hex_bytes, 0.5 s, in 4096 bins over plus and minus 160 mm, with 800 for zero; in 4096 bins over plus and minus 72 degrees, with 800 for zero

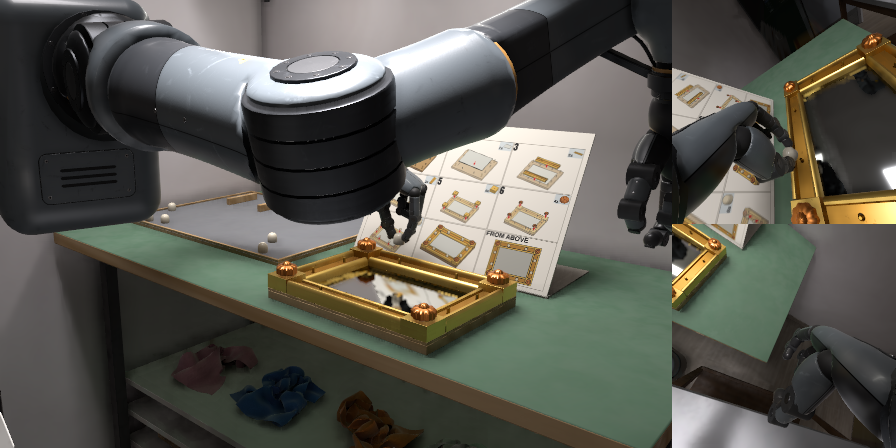R 291 165 591, -34 90 -26, 71 43 55, 28, tips 17 16 108, 27 77 109, 6 44 74, -13 40 66. L 117 303 1137, 0 100 -1, -91 0 42, 4, tips 16 -32 123, 25 -61 125, 6 -45 64, -14 -42 57. Base. Camera 393, 0 25 97, 100 -1 0

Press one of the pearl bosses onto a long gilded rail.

800800800800800800B4480080080080080080080080080080080080080A7EF8EE800800800FFF80685282180C7C581B80080D81B7FE801812800800800
